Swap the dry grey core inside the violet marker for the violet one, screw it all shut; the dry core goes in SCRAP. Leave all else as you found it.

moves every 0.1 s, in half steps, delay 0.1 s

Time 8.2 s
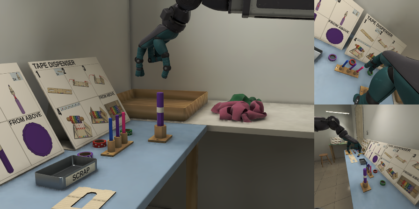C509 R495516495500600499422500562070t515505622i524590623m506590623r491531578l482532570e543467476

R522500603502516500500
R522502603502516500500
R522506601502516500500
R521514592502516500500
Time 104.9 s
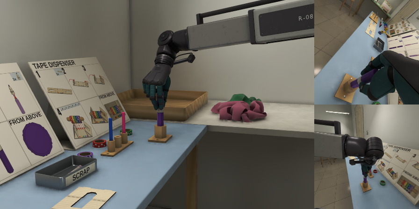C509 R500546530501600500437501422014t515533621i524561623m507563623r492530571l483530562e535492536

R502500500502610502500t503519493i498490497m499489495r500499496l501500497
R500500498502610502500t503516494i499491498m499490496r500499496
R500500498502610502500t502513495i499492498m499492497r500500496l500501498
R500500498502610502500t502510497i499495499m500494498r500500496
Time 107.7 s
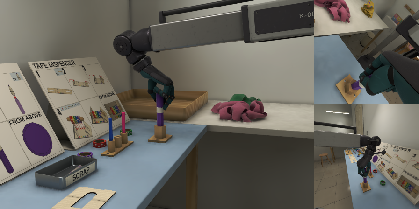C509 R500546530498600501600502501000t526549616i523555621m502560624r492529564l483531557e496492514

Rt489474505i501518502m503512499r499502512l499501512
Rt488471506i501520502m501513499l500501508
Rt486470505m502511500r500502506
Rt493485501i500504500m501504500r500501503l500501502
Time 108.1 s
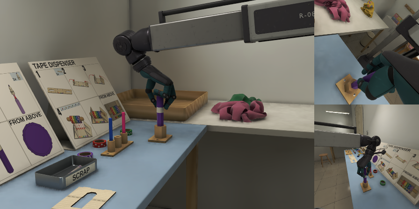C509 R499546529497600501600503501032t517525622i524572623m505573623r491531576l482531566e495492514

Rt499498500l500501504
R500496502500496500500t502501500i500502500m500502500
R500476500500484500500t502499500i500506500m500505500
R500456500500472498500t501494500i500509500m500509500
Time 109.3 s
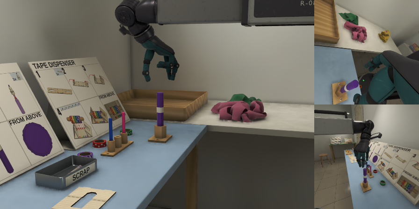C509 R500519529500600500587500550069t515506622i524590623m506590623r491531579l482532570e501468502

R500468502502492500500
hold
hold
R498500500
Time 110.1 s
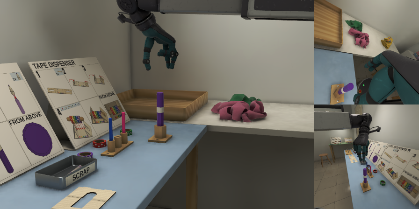C509 R500514529500600500584500555069t515506622i524590623m506590623r491531579l482532570e501465501

hold
hold
hold
hold
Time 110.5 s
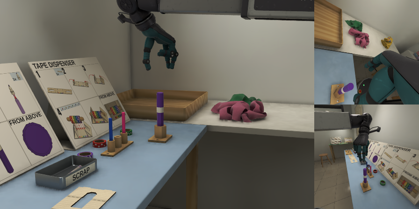C509 R500514529500600500584500555069t515506622i524590623m506590623r491531579l482532570e501465501

done
